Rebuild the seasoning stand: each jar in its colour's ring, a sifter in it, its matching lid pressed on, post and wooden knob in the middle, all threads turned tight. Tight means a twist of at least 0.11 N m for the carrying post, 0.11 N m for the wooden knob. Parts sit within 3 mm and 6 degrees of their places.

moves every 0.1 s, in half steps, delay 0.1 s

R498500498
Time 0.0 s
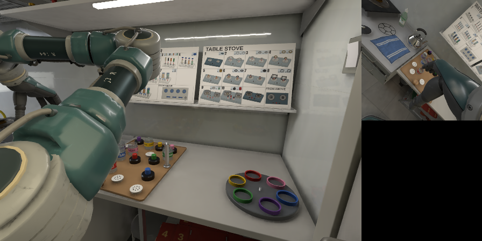C516 R398536376499600500506500600096t515488623i521606624m504606625r487607622l472604602e479491356

R498496498
R498484498e500484500
R497466496e500466500
R497450496e500454500
R497444496e500452500
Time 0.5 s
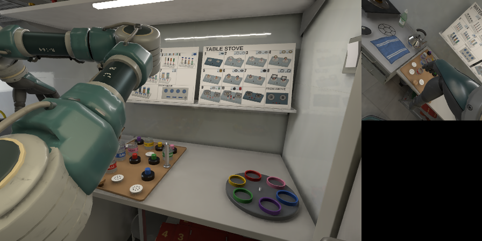C516 R398532376499600500506500600096t515488623i521606624m504606625r487607622l472604602e479486356

R498444498e500452500
R498448498e500452500
R498452498e500454500
R497456496e500456500
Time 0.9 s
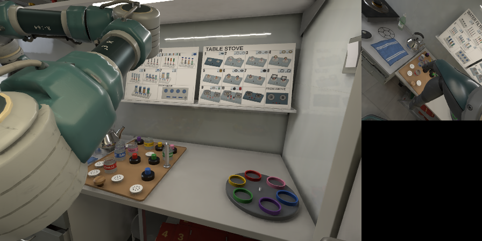C516 R398522376499600500506500600096t515488623i521606624m504606625r487607622l472604602e479478356

R497460496e500458502
R499462496e500458502
R500468498e501464504
Re501482504
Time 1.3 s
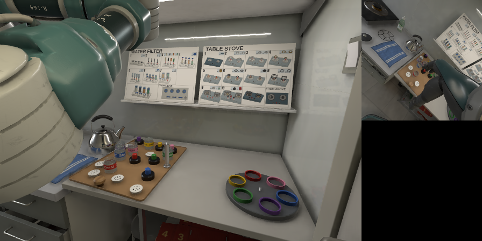C516 R398513375499600500506500600096t515488623i521606624m504606625r487607622l472604602e479469356

R498496498
hold
hold
hold
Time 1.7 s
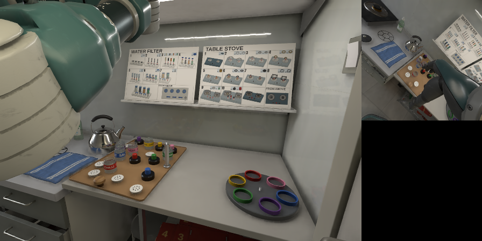C516 R398511376499600500506500600096t515488623i521606624m504606625r487607622l472604602e479466356

hold
B504503497
B512508492
B522515485
B532522479
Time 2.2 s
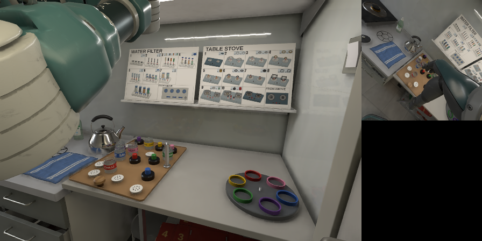C516 R398511379499600501508500600096t515488623i521606624m504606625r487607622l472604602e478467360

B540528474
B547532470
B551534467
B553534465
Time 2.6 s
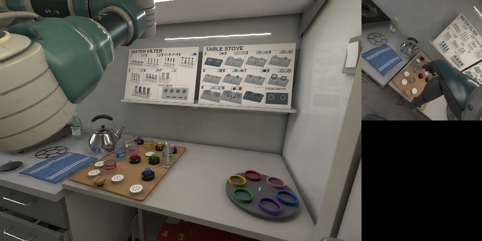C516 R395511401499600500516500599096t515488623i521606624m504606625r487607622l472604602e475467374

B553534465
B551533466
B547531468
B542528472
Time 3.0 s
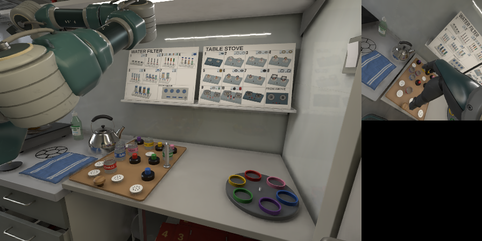C516 R396511422499600500525500597096t515488623i521606624m504606625r487607622l472604602e473466386

B534523477
B526518483
B516511489
hold
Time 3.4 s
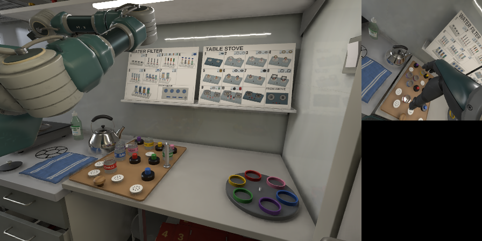C516 R397511438499600500531500595096t515488623i521606624m504606625r487607622l472604602e472466399

hold
hold
hold
hold
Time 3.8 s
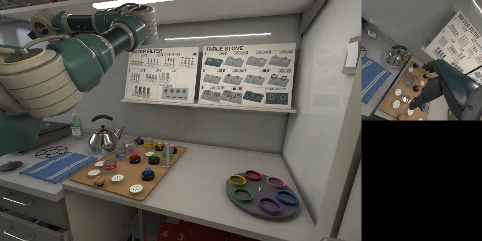C516 R398511437499600501531500595096t515488623i521606624m504606625r487607622l472604602e472466399

hold
hold
hold
hold
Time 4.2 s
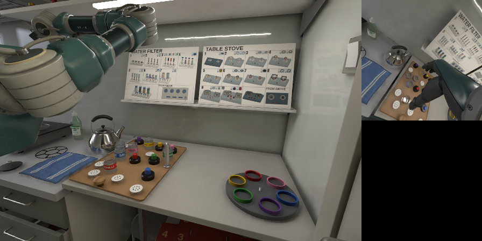C516 R398511438499600500531500595096t515488623i521606624m504606625r487607622l472604602e472466399

hold
R498500498r500498500
Ri501500500m501500500r500475500l501490505
Ri502500500m502500500r501445484l504460505
Ri502500500r502442458l507438483
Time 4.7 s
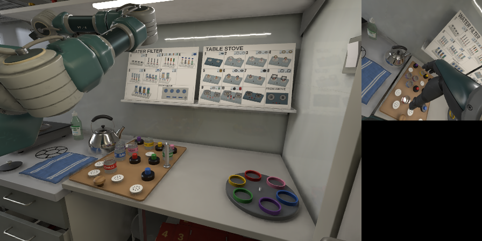C516 R398511438499600500531500595096t515488623i521606624m504606625r487598622l472602604e472466399

Rr502465448l506450456
Rr501489468l503478457
Rl500499478
Rr501500498l500501494
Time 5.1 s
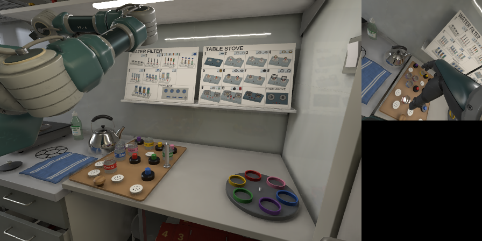C516 R398511438499600500531500595096t515488623i523606624m506606625r490540571l479537568e472466399

Rr501500498l501500498
R495502497498500502500r500500498l501500498
R490508492495502507500r500500498e502504502
R483518487491504514500r500500498l500500498e506504499
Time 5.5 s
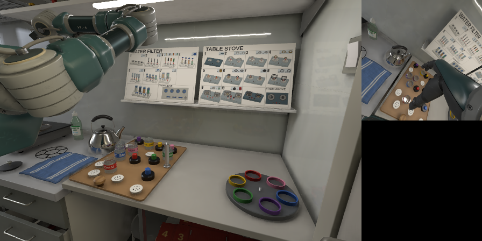C516 R398511438498600500531501595096t515488623i523606624m506606625r490540569l479538561e472467399

R477526480486508521500r500500498e508504498
R470532474481512528500l500500499e512508499
R464534465475516536500e514510499
R458538456468522543500e518512498
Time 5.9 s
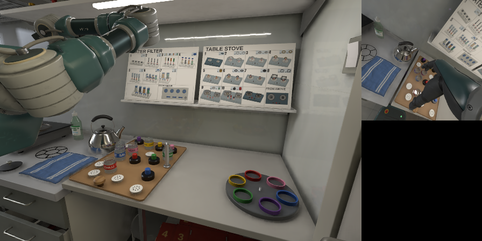C516 R392517433482598490535516592096t515488623i523606624m506606625r490540567l479539560e474467399

R452536449461528549500e522512495
R447532442454536553500e522512495
R442524441445544557500e523516495
R441512441437554558500e528518496
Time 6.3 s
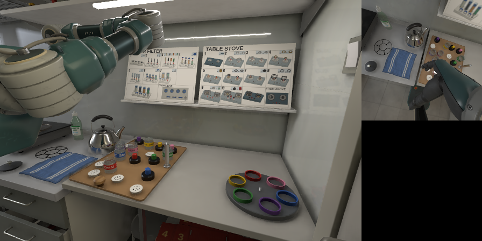C516 R381523422446580473541553574096t515488623i523606624m506606625r490540567l479539560e477469398

R441502445428564558500e530522496
R445490452420572558500e531522493
R448480468410580556500e533522491
R456472487401586554500e533524491
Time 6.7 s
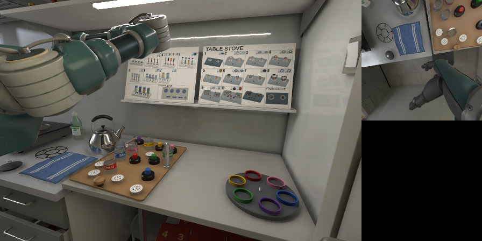C516 R367520412406528482527596508096t515488623i523606624m506606625r490540567l479539560e484473397

R467470509394592551500e532524489
R481472528387596546500e534526489
R498482547382598543500e534530489
R513498563378598542500e532530489
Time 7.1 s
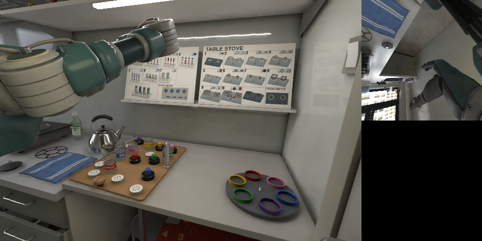C516 R364514420407501537475572436096t515488623i523606624m506606625r490540567l479539560e490477394

R531518571378598540500
R549536576377600538500
R562554571381598537500
R575570564387598534500
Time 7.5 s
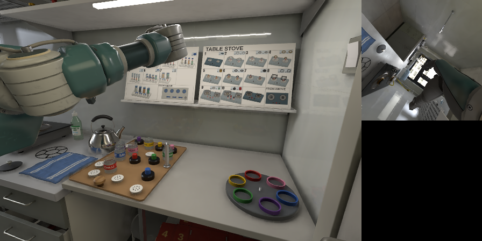C516 R375521436446533578418498444096t515488623i523606624m506606625r490540567l479539560e496482392

R584584550392598533500e527522484
R591592532400596529500e523518483
R593596515409594525500e525514482
R592596499417590522500e518516486
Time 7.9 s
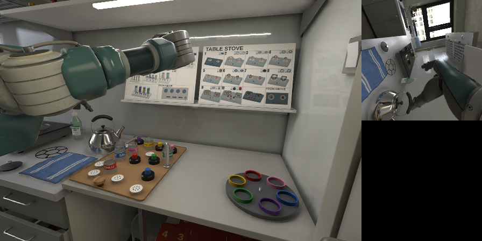C516 R395541443482577561410462521096t515488623i523606624m506606625r490540567l479539560e500487388

R589590485426584516500e518514486
R582584474435578512500e514512489
R575572468446570507500e512508489
R566562464456562503500e514508489
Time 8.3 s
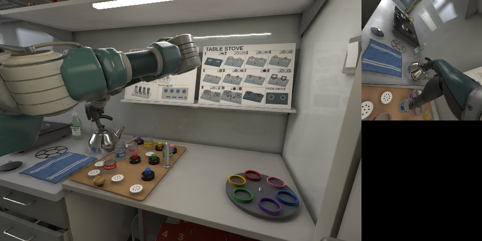C516 R413560437497597525442478579096t515488623i523606624m506606625r490540567l479539560e504490386

R556552464464552502500e512506489
R544540466469542500500
R531528473477530499500
R521518481485520497500
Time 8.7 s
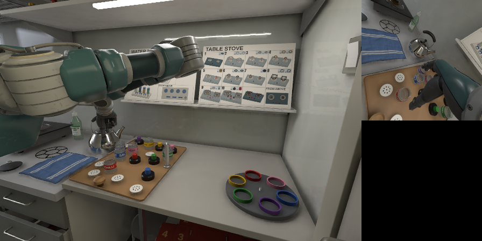C516 R423569430499600503470497595096t515488623i523606624m506606625r490540567l479539560e506491384

R508508490493510497500
R501502496
hold
hold
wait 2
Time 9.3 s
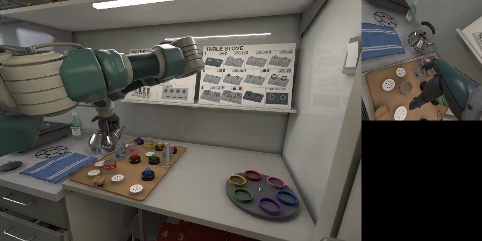C516 R424570428500600500474500597096t515488623i523606624m506606625r490540567l479539560e506491384

R495498497
R493498497
hold
hold
hold
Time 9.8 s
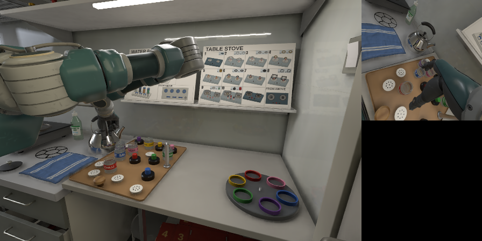C516 R424570428500600500474500597096t515488623i523606624m506606625r490540567l479539560e505491384

R498516498500502500500t500505501i500492501m500495500
R498536498500506500500t500510501i500486501m500489500
R498564498500516500500t500511501i500486500m500488500e492554520
R498580500500524500500t500513500i501489500m500488500e481564528
R498574498500522500500t500512500i501495500m500488500
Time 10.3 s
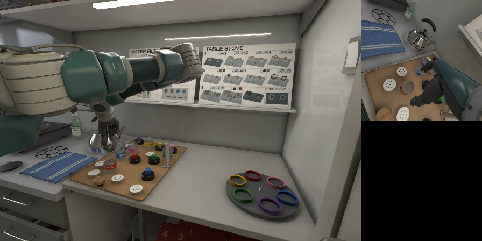C516 R424578428500600500481500598079t515499624i523590625m506595625r490540567l479539560e504500388

R498552498500512500500t500505500i500496500m500497500
R499526496t501523498i499486499m500489498r500501498l500501498
R498510498502502500500t500504500i500498500m500498500r500501499l500501500
R498500498t501518498i499493500m500489499r500501498l500500499
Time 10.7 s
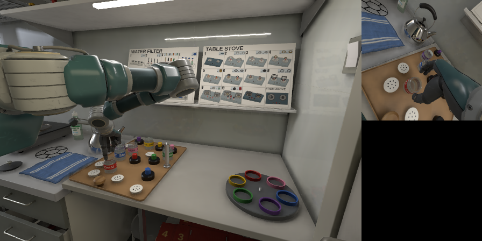C516 R424588428500600500489500599049t516517624i523579625m506583624r490540566l479539559e502507390

Rt499491501i500506501m501503501r500500501l500500501
Ri500505500
Rt499498501i501499500m500500501
R498514498t500505500m500495500
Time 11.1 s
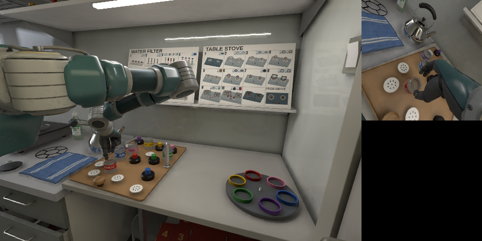C516 R424588428500600500489500599056t515512625i523583626m507584625r490540566l479539560e502507390

R498532498t500505500
R498538498t500505500i500495500m500495500
R498528500t500505500i500494500m500495500e495516503
R498514498t500500499i500494500m500499500
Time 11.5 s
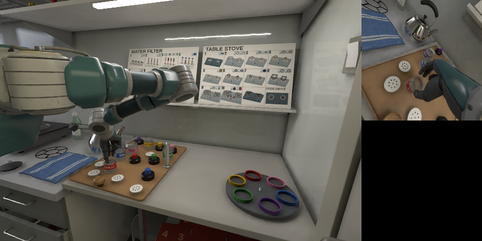C516 R424593429500600500489500599044t515518625i524577626m506577626r490540566l479539560e502511390

R498506498t500506498i499498499m500498499
Rt501513497i499496499m500495498r500500497l500500498
Rt502519497i499493499m500492498
Rt502519497i499492499r500500497l501500497
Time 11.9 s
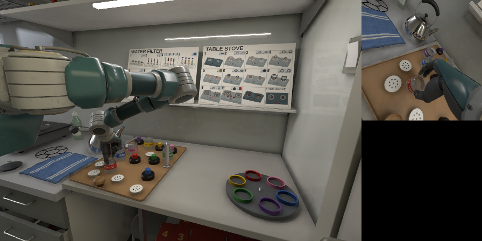C516 R424594429500600500489500599043t515519624i524576625m506577625r490540565l478539559e501511390

Rt501518497m500491498r500500497
R498494498r500500497l501501498
R500486498r500500497l500500498
R516466497r500500497l500500498
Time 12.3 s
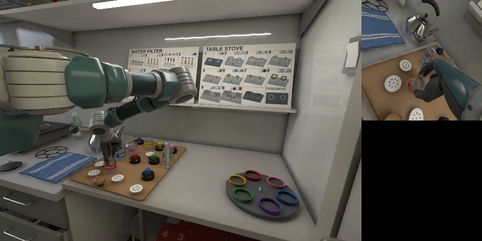C516 R424594428500600500489500599042t515519624i524576625m507577625r490540561l479540556e502511390

R537446492500502500500
R567442488500508500500r500501497l500501498e552444438
R588454483500512500500
R605470482500514500500
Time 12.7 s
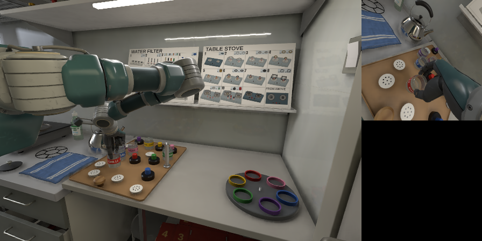C516 R434585427500600500493500600042t515519624i524576625m507577625r491541558l479540553e511502379

R608480481500514500500r499501499l500501498
R610486479498516498500
R608488481500516498500e547508376
R608488481500516500500r500502499e536518372
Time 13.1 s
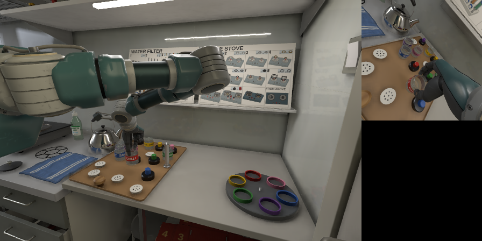C516 R456581423500600500503500600042t515519624i524576625m507577625r490542557l478542551e522500355

R610488481500516500500e526524372
R610488481500516498500e518518380
R611490483500516498500e508510392
R611490483500516498500e500506404
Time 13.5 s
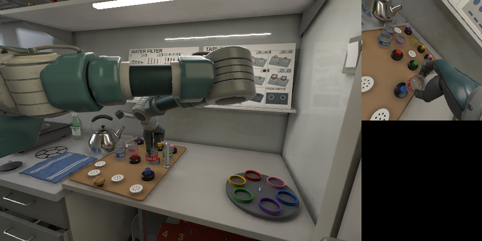C516 R479579419500600500514500599042t515519624i524576625m507577625r490543556l478542551e526504331

R611490485500516500500e496508413
R610492487500516500500
R612492489502516498500
R612494491502514498500
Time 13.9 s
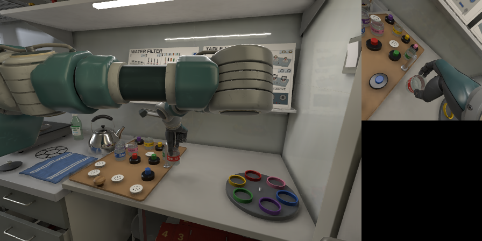C516 R499577416499600500524500597042t515519624i524576625m507577625r490543556l478542551e525505319

R612494491500514498500
R611496493500516500500
R611496495500516500500
R612498497500516498500
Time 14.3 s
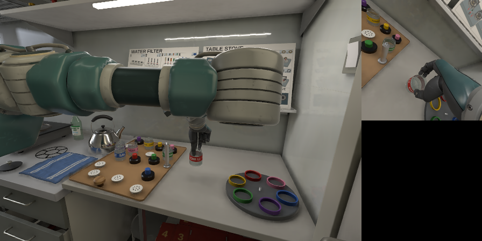C516 R525576414499600500535500594042t515519624i524576625m507577625r490543556l478542551e524507311

R614496496500516498500
R611496495502516498500
R611496495502516500500
R611498495500516498500
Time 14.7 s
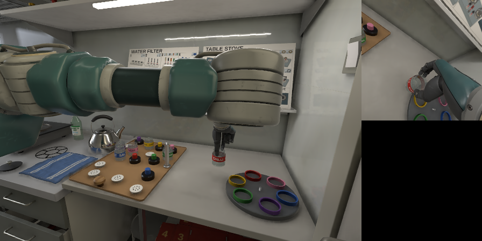C516 R546576413500600500544500590042t515519624i524576625m507577625r490543556l478542551e524507311

R611502495500516498500
R607512496500514498500
R601528495502512498500
R575536496
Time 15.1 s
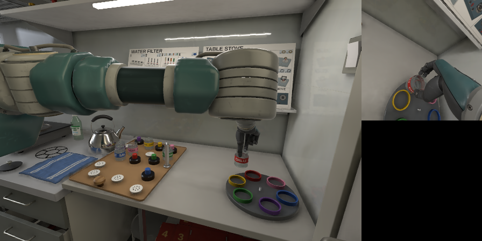C516 R571578412499600500554501584042t515519624i524576625m507577625r490543556l478542551e526506320

R542540495
R512528498
hold
Re499488516
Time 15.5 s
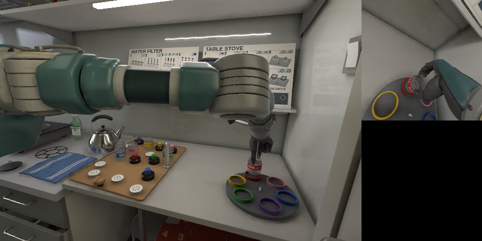C516 R580586411500600500555500583042t515519624i524576625m507577625r490543556l478542551e526508325

R496496499500502500500
hold
hold
hold
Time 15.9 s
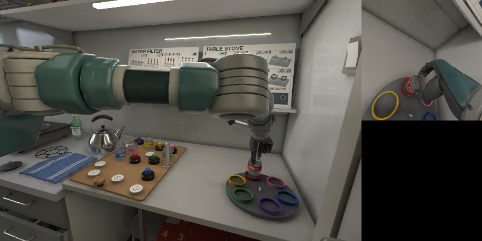C516 R580585411500600500556500583042t515519624i524576625m507577625r490543556l478542551e526508325

hold
R493496497
hold
R493496497
hold
